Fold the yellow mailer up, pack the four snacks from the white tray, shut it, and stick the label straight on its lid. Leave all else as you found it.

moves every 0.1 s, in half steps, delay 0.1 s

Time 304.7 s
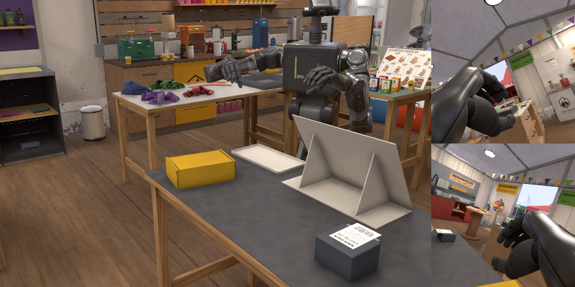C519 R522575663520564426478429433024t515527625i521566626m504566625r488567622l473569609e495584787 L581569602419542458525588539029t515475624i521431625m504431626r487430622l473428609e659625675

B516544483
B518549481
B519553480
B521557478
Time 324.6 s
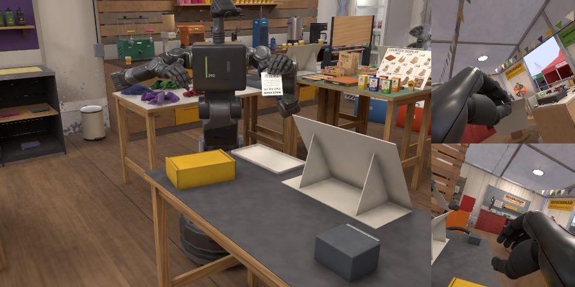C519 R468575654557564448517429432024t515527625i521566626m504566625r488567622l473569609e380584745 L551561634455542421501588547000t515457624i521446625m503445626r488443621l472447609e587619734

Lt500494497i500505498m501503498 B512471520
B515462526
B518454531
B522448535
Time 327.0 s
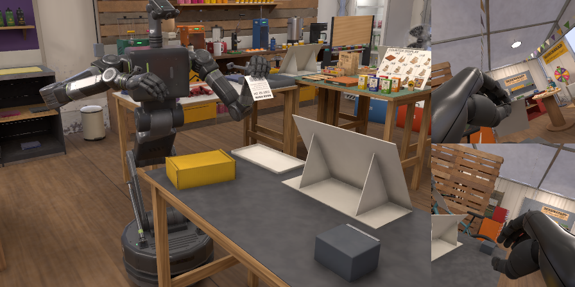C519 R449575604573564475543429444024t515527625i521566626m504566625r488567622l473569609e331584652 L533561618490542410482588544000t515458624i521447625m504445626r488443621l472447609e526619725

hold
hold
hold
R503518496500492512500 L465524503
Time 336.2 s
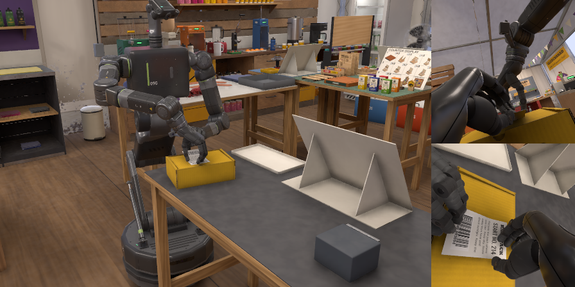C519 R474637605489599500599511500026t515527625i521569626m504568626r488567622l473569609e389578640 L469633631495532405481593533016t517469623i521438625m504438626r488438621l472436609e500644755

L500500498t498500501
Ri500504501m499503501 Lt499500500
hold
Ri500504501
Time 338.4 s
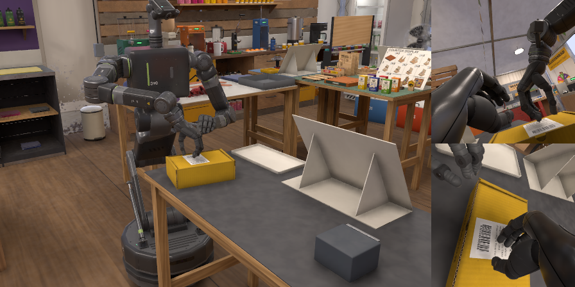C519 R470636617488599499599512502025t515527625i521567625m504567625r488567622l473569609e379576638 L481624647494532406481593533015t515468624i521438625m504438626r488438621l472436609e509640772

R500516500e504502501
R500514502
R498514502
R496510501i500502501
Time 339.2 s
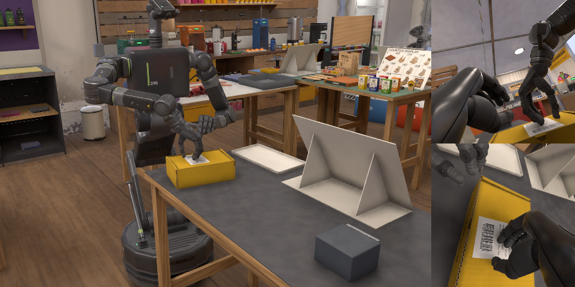C519 R470638617488599500599512502025t515527625i521566625m504567625r488567622l473569609e379576638 L481625647495532406481593533015t515468624i521438625m504438626r488438621l472436609e509640772

R486480532i500499500m500499500
R478494551i500499500
R480510543
R490518522
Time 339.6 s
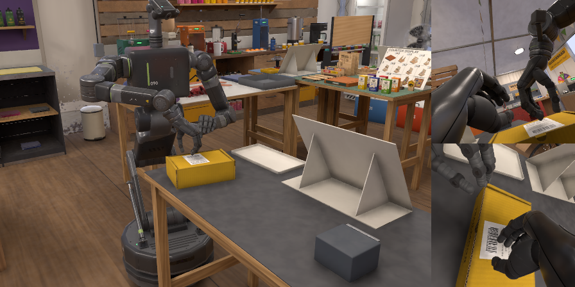C519 R467634622488599500599512502025t515527625i521566625m504567625r488567622l473569609e375574638 L481625647494532406481593533015t515468624i521438625m504438626r488438621l472436609e509640772

R497520506
R500518502
R500516500e502504500
R500514502e506500499
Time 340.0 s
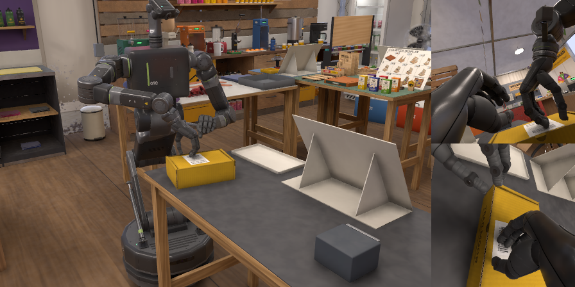C519 R466638625488599500599512502024t515527625i521566625m504566625r488567622l473569609e373576638 L481625647495532406481593533015t515468624i521438625m504438626r488438621l472436609e509640772

R498514502
Rm500503501
Ri500503501
Ri500504501m500504501
hold
Ri500505502
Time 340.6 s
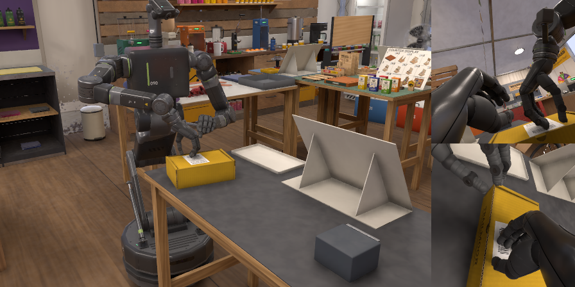C519 R467638625489599500599511502023t515527625i521564625m504565624r488567622l473569609e373575638 L481625647495532405481593533015t515468624i521438625m504438626r488438621l472436609e509640772

Rm500504502
R496506501i501506502m500504502 L504496501t500506500i500495500m500495500r500494500l500494500
R496490499m500504502 L513492505t500511500i500489500m500489500r500489500l500489500
R496470499t500495500i501512501m500509501r500505500l500505500 L521488506t500516500i500485500m500485500r500489500l500487500
R498448500t500490500i500515500m500513500r500511500l500510500 L523486508t500517500i500483500m500484500r500487501l501486500
R494440501t500485500i500513499m500513499r500515500l500512500 L520484510t500518500i500483500m500482500r500485501l501486500
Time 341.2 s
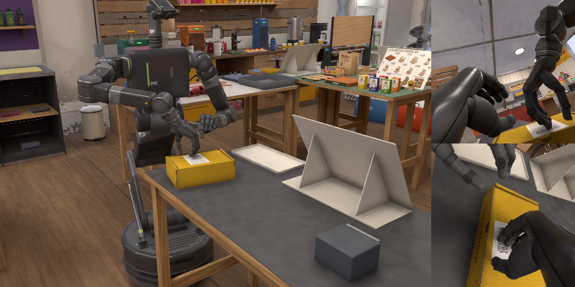C519 R466636625488599500599512502030t515526625i522571627m504570626r488568622l473570609e373574638 L483623648495532406481593533036t515478625i521428625m504428626r488428621l472425609e511639773

R488446498500502500500t500483500i499513499m500514499r500517500l500516499 L520484512t500517500i500483500m500483500r500483501l501486498
R481456494500504498500t500482499i500513499m500514499r500516500l500516498 L519486510r500485499
R475462493499504496500t500487500m500511500r500512500l500512498 L519484508r500491499l499493498
R463468489499506494500m500506500 L521484508i500499500l499497499
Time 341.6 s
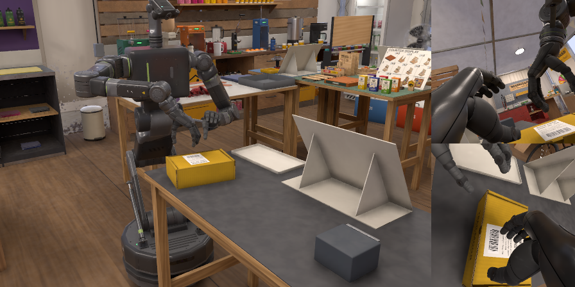C519 R464625624489599500599511501067t515507625i521589626m504588625r488588622l472590608e370569638 L488621650494532406481593533077t515499625i521407626m504407626r488409623l473408608e514637776

R452472485500508492500i500502500e442486507 L520486510
R443474481500510490500 L520486510l500499500
R440476483498510489500 L521484508
R440480483498510489500 L519484508
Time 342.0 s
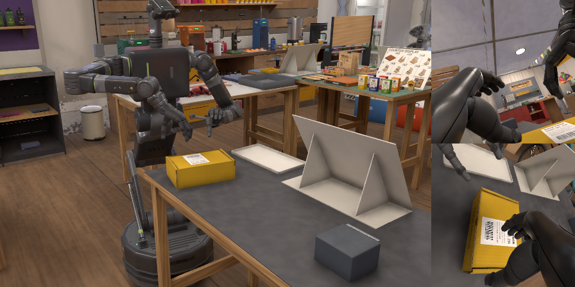C519 R455619621494600500600506495080t515499625i521594625m504594625r488594622l473594607e359567639 L492618651494532406481593533080t515501625i521406626m504406626r488405622l472405607e517635778

R440480483500510490500 L520486510
R439480480500512490500 L520486510
R441480481500512490500 L521486508
R441480481500510490500 L523486508
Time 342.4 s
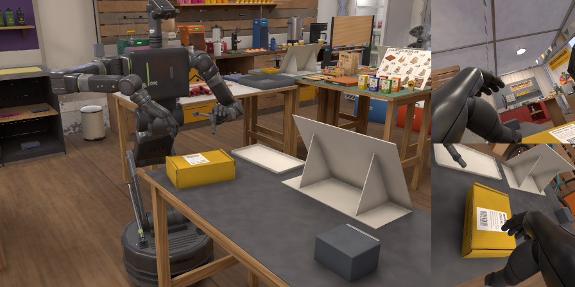C519 R443615617502600499599498488080t515499625i521594625m504594625r488594622l473594607e344567643 L496615653494532406481593533080t515501625i521406626m504406626r488405622l472405607e520633780

R440480483498510489500 L520486510
R438480482498510489500e441494534 L520486510
R439480480500512490500 L521484508
R454484485500508492500 L517488505
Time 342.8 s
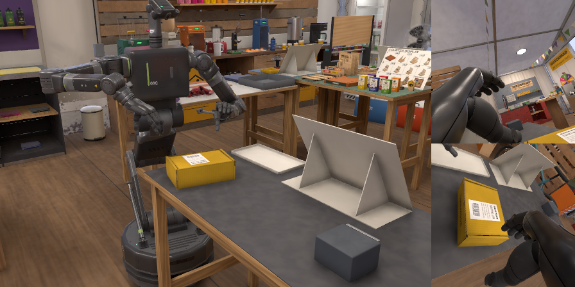C519 R431612613510599497597490480080t515499625i521594625m504594625r488594622l473594607e332567650 L501612655494532406481593533080t515501625i521406626m504406626r488405622l472405607e524630782

R477492494 L509494504
hold
hold
hold
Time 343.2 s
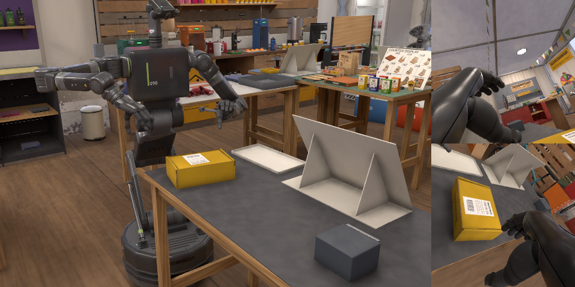C519 R424609611514599496596486477080t515499625i521594625m504594625r488594622l473594607e326567653 L503611656494532406481593533080t515501625i521406626m504406626r488405622l472405607e525629783

L500498500
hold
hold
R502500498
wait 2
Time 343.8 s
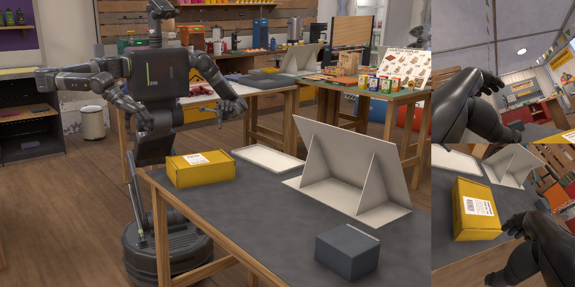C519 R425610611513599496596486477080t515499625i521594625m504594625r488594622l473594607e327567653 L503611656495532406481593533080t515501625i521406626m504406626r488405622l472405607e525629783

hold
hold
hold
hold
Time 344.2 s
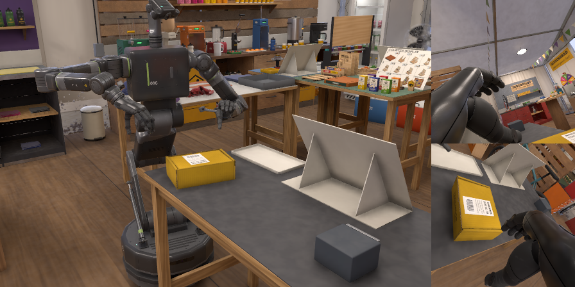C519 R425610611513599497596486477080t515499625i521594625m504594625r488594622l473594607e327567653 L503611656495532406481593533080t515501625i521406626m504406626r488405622l472405607e525629783

hold
hold
hold
hold
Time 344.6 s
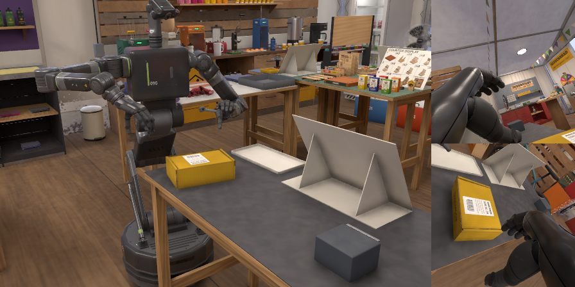C519 R425610611513599497596486477080t515499625i521594625m504594625r488594622l473594607e327567653 L503611656495532406481593533080t515501625i521406626m504406626r488405622l472405607e525629783

done
